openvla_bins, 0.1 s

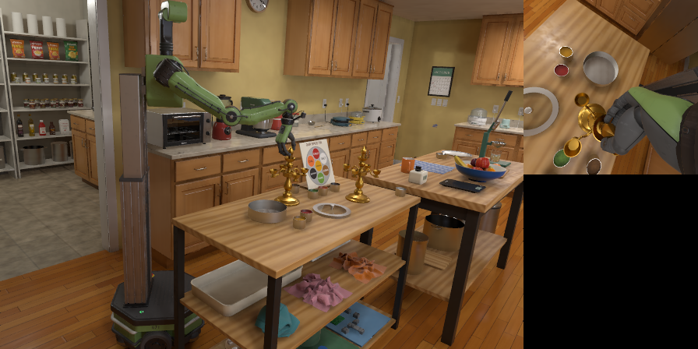R 141 -115 1884, 37 74 56, -70 62 -36, 28, tips 14 22 124, 24 64 125, 7 66 126, -10 43 56. Base. Camera 640, 5 -96 -26

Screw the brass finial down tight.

128 128 128 128 128 128 83 128 127 128 128 130 128 128 130 128 128 128 128 128 128 128
